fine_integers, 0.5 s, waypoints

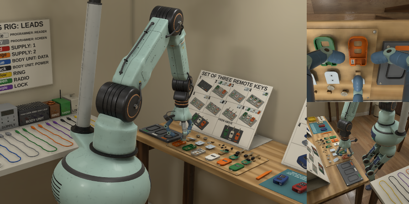R 371 287 33, 1 0 -100, 21 98 1, 47, tips 0 -32 133, 27 16 132, -27 16 132. Base. Camera -509 -1327 770, 40 87 -30, 91 -41 2
37099,28670,3262,3317,31193,72,4747,0,-3177,13268,2735,1604,13210,-2736,1606,13211,0,0,0

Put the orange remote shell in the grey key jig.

37272,28755,723,3320,31194,71,4728,0,-3127,13219,2760,1619,13222,-2761,1619,13222,5,-13,0
